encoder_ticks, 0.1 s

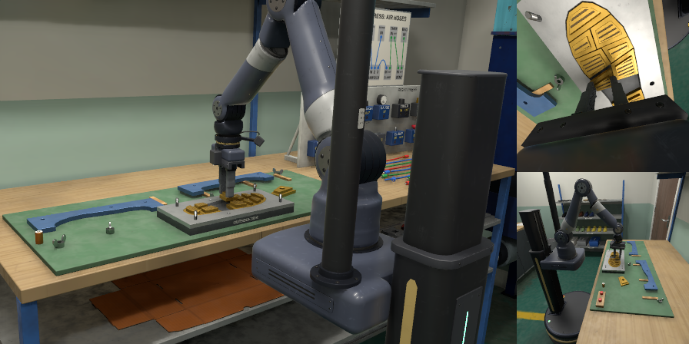R joints -1 36 99 0 45 101, 468 9 68, 0 0 -100, -98 17 0, 30. Torso joints 522. Base. Camera -616 796 457, 75 -62 -24, -63 -78 4
2034,2458,3171,2049,2562,3198,30,522,0,0,2048

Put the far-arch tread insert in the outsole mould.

2033,2463,3173,2049,2556,3199,19,522,0,0,2048
